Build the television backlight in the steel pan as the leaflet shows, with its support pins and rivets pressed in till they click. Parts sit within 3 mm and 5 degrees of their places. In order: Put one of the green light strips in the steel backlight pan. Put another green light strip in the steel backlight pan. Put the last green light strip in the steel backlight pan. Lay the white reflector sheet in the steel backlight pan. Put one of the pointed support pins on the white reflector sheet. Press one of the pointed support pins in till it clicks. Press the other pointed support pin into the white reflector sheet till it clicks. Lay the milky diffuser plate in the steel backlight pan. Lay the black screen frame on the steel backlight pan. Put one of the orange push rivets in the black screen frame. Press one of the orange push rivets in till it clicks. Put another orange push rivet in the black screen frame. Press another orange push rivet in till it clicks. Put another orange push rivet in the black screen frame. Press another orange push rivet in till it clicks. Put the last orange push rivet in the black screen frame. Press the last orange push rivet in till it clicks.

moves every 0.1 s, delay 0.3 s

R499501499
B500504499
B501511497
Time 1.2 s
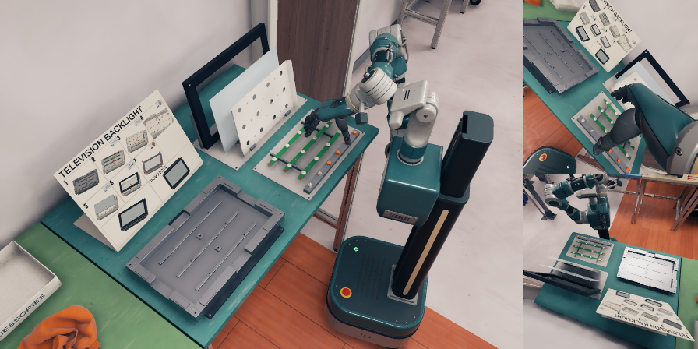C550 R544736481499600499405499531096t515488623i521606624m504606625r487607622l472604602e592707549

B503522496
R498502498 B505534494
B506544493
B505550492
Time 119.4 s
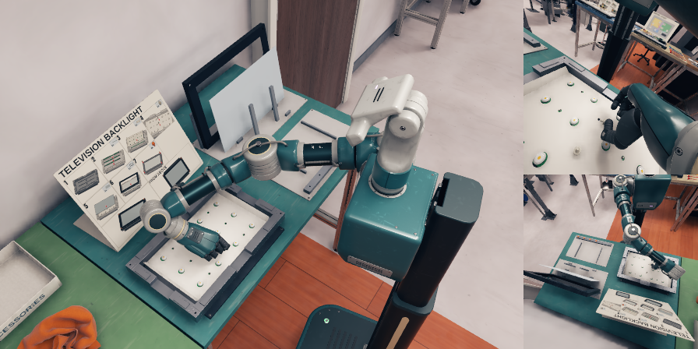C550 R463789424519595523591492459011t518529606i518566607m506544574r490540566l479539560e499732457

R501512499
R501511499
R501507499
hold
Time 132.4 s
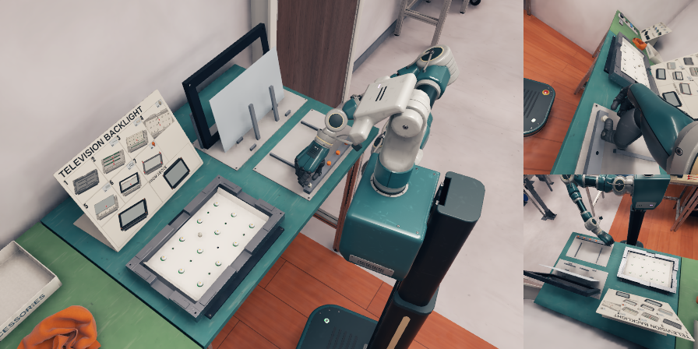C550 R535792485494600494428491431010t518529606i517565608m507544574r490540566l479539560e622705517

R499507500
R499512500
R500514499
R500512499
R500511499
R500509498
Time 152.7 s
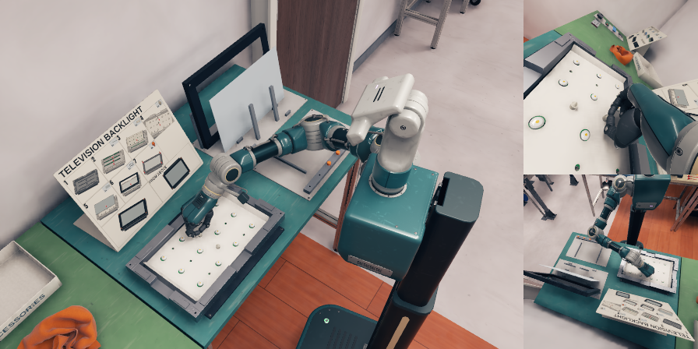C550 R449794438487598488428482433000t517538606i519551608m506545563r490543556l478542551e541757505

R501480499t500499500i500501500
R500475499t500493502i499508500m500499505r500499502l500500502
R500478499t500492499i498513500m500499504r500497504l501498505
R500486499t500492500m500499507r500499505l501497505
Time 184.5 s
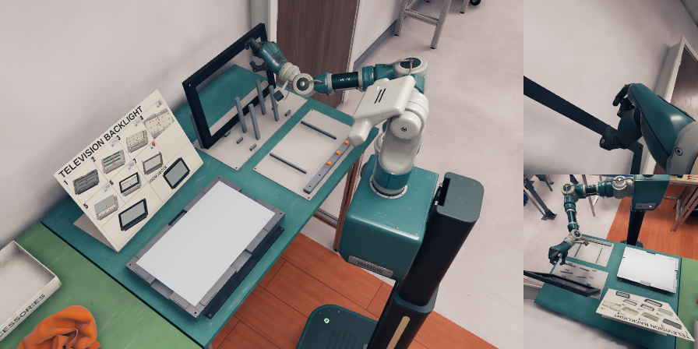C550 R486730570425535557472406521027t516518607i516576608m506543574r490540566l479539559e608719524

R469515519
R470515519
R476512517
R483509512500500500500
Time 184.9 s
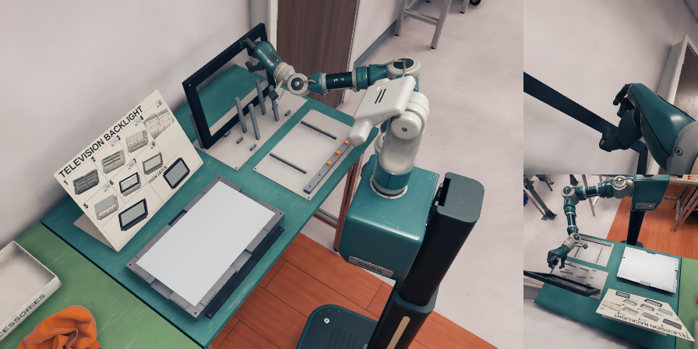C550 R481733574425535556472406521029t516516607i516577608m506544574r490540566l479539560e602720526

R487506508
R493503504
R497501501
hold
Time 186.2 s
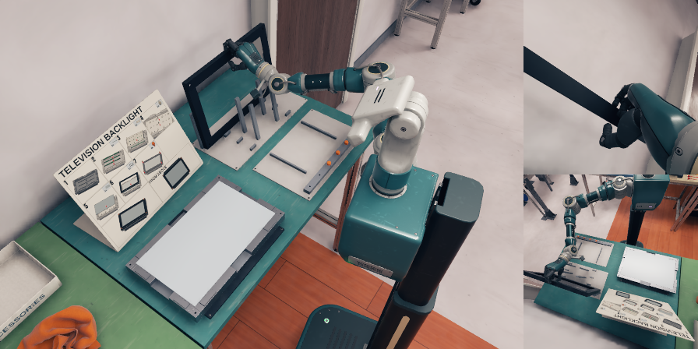C550 R468739583425535556472406521022t517521607i517572608m506544574r490540566l479539560e587726528

Rt501504500i500501500
Rt500502499i501496498m500500499r500500499
Rt500506498i501490496m500500497r500500497l500500498
Rt500509497i502486495l501500497
Rt501510497m500500497r500500497
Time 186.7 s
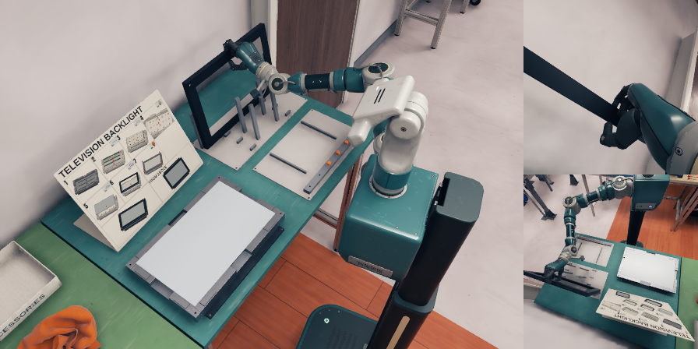C550 R468739583425535556472406521018t517523606i517571608m506544574r490540566l479539560e587726528

Rt501511497m500500497r500500497l501501497
Rm500500497r500500497
R499492499m500500497r500500497l500500498
R497479501m500500497r500500497l500500498e499491501
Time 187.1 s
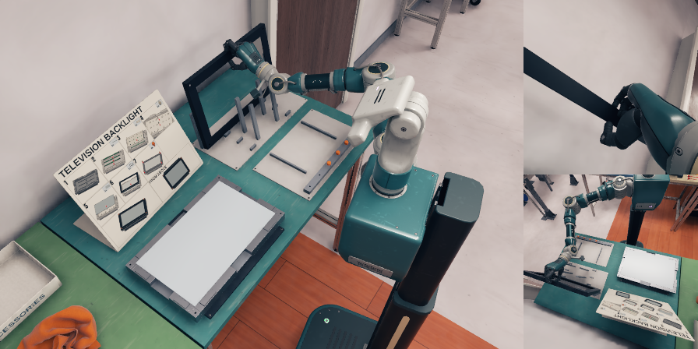C550 R468739583425535556472406521017t517524606i517569608m506544571r490540563l479539557e587726528

R495463503
R493452503m500500497r500501497l500501498
R492447504
R492446504
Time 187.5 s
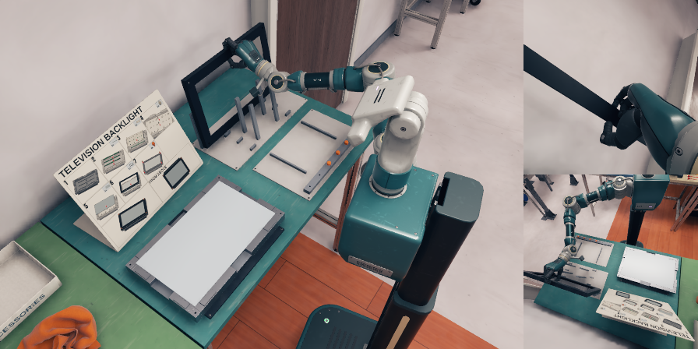C550 R466734584425535556472406521016t517524606i517568608m506544567r491540559l479540554e587723528

R493447502500500499500m500501498r499501499l500501499
R494449496499500498500
R500463479497500495500
R507484458494500492500r500502499e518475497
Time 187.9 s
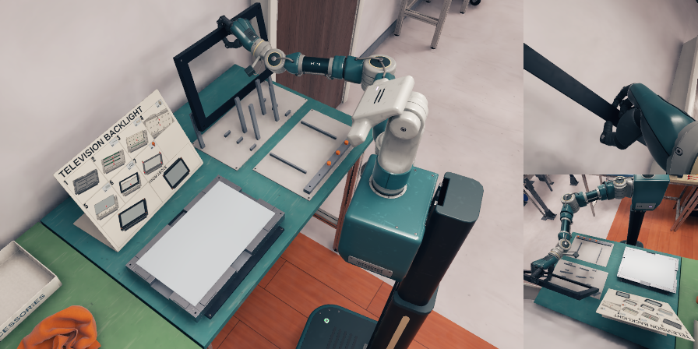C550 R463713586425535556472407521016t517525606i517568608m506544564r491541557l479541552e584718528

R513501446492500490500
R513508443491500489500
R508514443491500488500
R501517443491500487500
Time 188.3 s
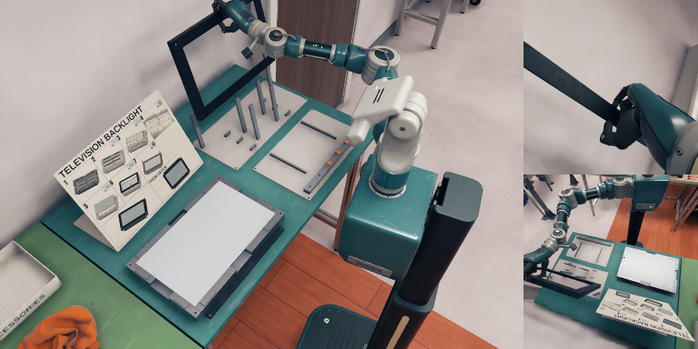C550 R463701579427542554466409525017t517525606i517568608m506545563r490542556l478541551e587712528

R494519444491500487500
R490520445491500488500e483487501
R488521446491500488500e478486501
R488521446491500488500e473485500
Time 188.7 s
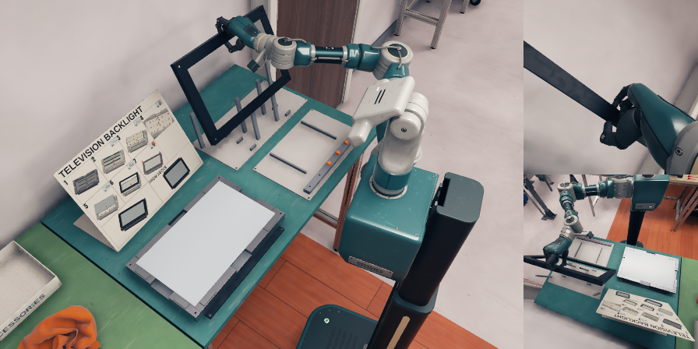C550 R467706556435559548453419535017t517525606i517568608m506545563r490543556l478541551e593708527

R488521446491500488500e470486499
R488521447491500488500e466485497
R486524448491500488500e463487496
R484526450491500488500e460488494
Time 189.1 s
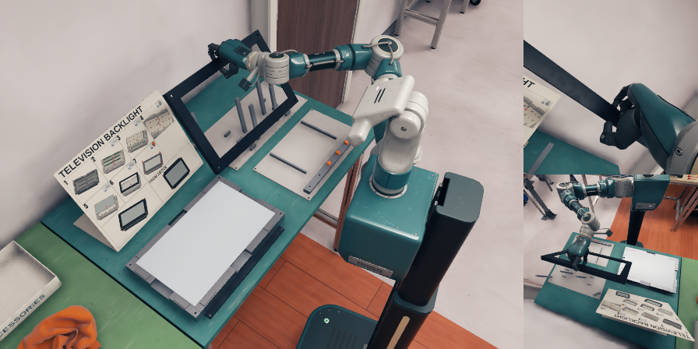C550 R463715534446574540441433544017t517525606i517568608m506545563r490543556l478541551e584703527

R482529453491500488500e458488491
R481531456491500488500
R480533457491500488500
R479534457491500488500
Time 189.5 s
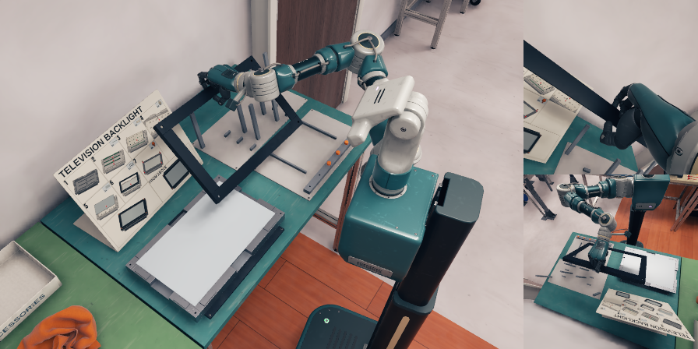C550 R458725513459586530431449552017t517525606i517568608m506545563r490543556l478541551e568698525

R479533457491500488500e455500482
R479534457491500487500e457501480
R480534457491499488500t499510497i502487494e458505478
R479534457490499488500e459510476
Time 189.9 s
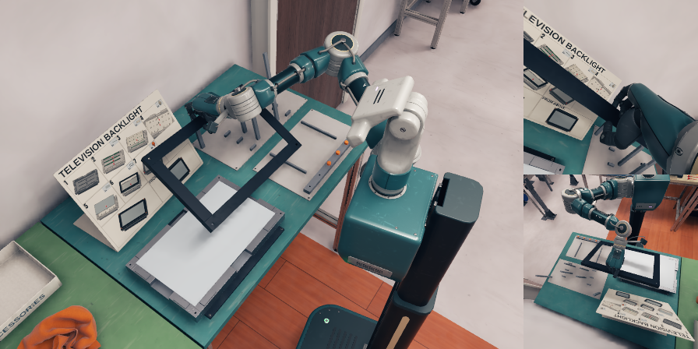C550 R449741493477596517423471557017t517525606i517568608m506545563r490543556l478541551e545696518

R479534457490500488500e460513474
R479535457491500488500e462514472
R480535459492500489500t502508497i501493498
R481534462492500489500t502506498i501496500
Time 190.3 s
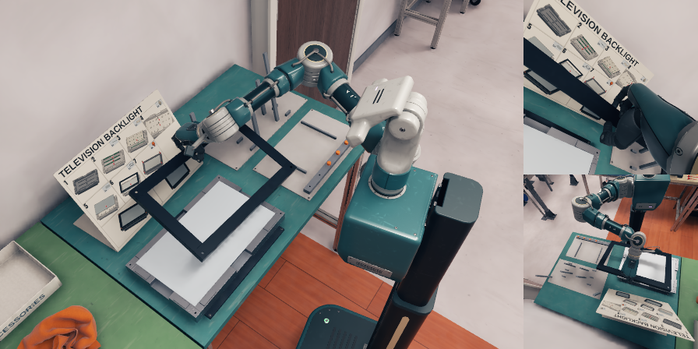C550 R442753477492599506420490559017t517524607i517568608m506545563r490543556l478541551e532698511

R484530470493500491500t501494503i499503505m500499511r500497510l501498508
R491517483t499497504i499501505
R498506495498500499500t499500503i499499504m500500509r500498508
Rt499503501i500496501
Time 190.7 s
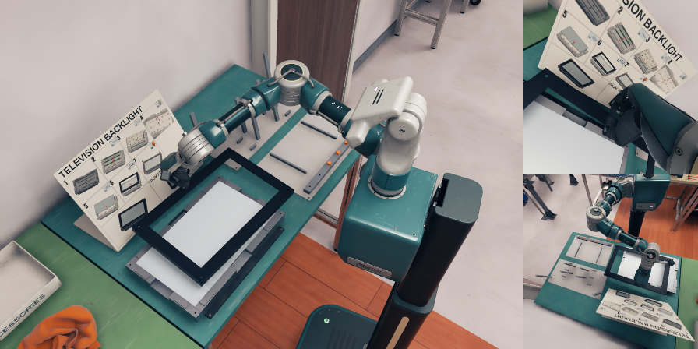C550 R434769459511599493420513559000t518538603i520553603m506545563r490543556l478541552e515708496

Rt500504500i501496500
Rt500504500
hold
R501502501t500495500i498509500
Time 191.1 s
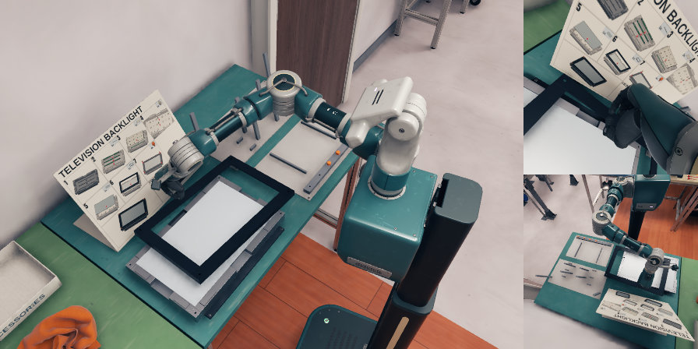C550 R433771456513599490421517559000t517536607i519554608m507544574r490540566l479539559e514709495

R504505507499501500500t500489500i498515500
R506509511t500484500i498517499
R506510513498501500500t497483500i498518499e508501510
R505509513499501500500i498512500
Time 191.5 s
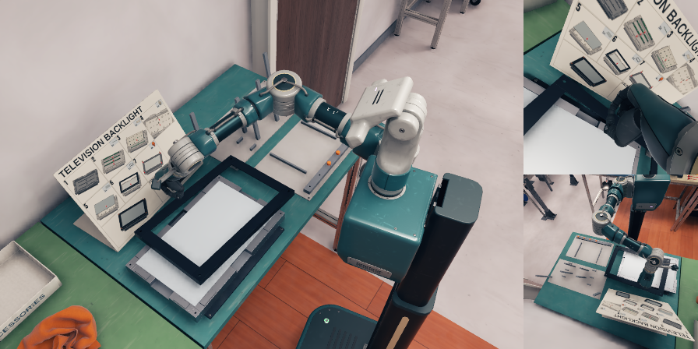C550 R433772456513599490421516559000t517538607i519554608m506544574r490540566l479539559e514709495

R505509513499501500500t499493500
R506511512499501500500
R506509512498502500500t501499500
R506509513
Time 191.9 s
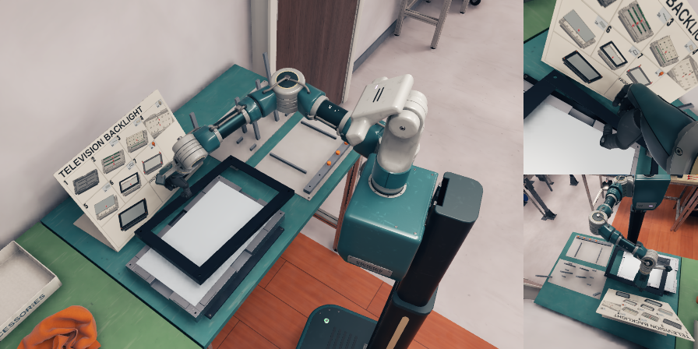C550 R434775462513598488422518559026t515518607i516576607m506544574r490540566l479539559e517710499

R505509513499501500500
R505510513499501500500
R505509512498501500500
R506509512498501500500
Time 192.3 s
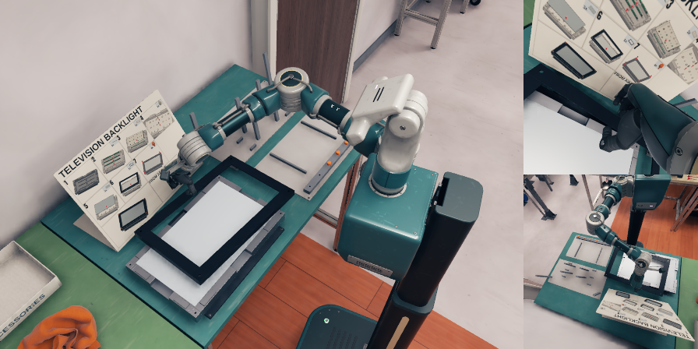C550 R437779467513598485423519561030t516516607i516578608m506544574r490540566l479539559e520712503

R506508512499501500500
R504507509499501500500
R502504504500501500500
hold
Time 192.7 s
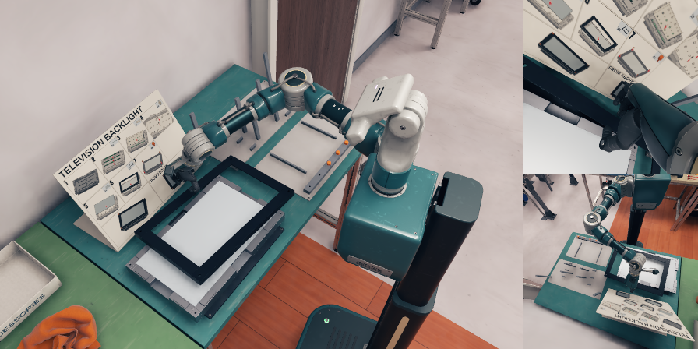C550 R438782473513598483424521561030t516516607i516578608m506544574r490540566l479539559e524715506

hold
hold
hold
R501507497
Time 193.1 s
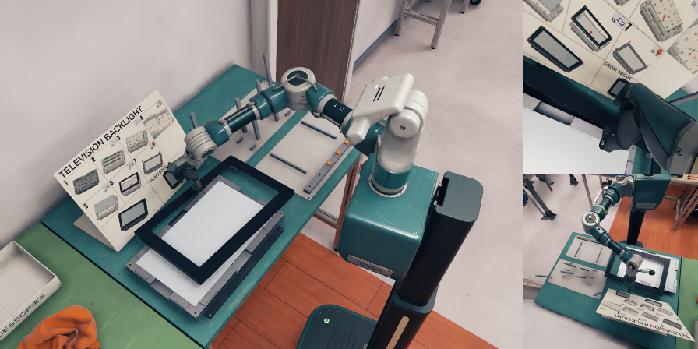C550 R439784476513598482424521562030t516516607i516578608m506544574r490540566l479539559e525716507

R502514495
R503518494500500499500e497504497
R502516495
R502514496
R503513497
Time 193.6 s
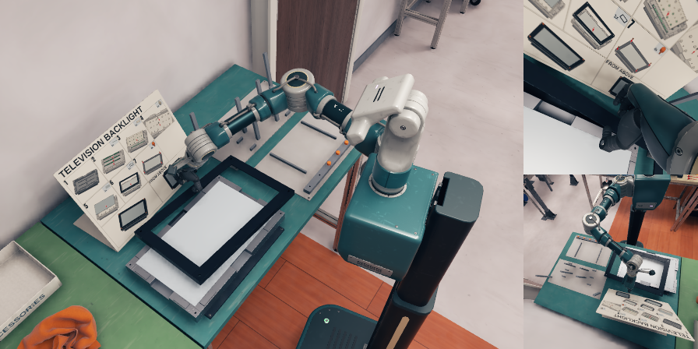C550 R440788475513598482424521562030t516516607i516578608m506544574r490540566l479539559e524718507

R502507498
hold
hold
hold
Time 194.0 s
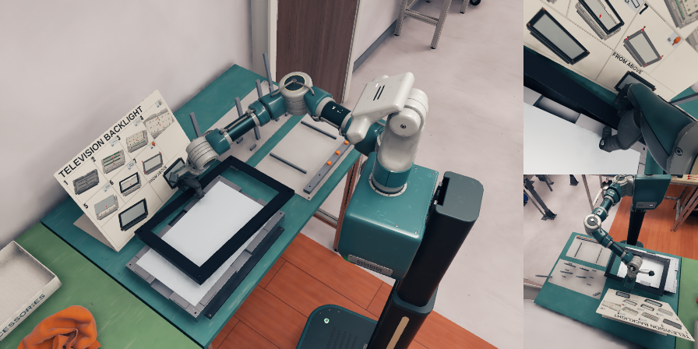C550 R440792474514597482425522562030t516516607i516578608m506544574r490540566l479539559e524719506

hold
hold
hold
R500501499
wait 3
Rt501505500i501495500
R500501498
Ri501495500
Rt500503500i500495500
R500500499i500495500
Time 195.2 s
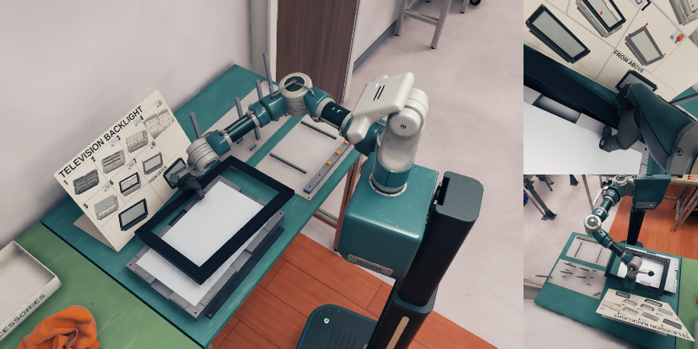C550 R440793474514597482425522562026t516518607i516575608m506544574r490540566l479539559e524720506

Rt500502500i500495500
Ri500499500
Rt500502499i500497499
Rt500506498i501493497m500500497r500500498l500500498
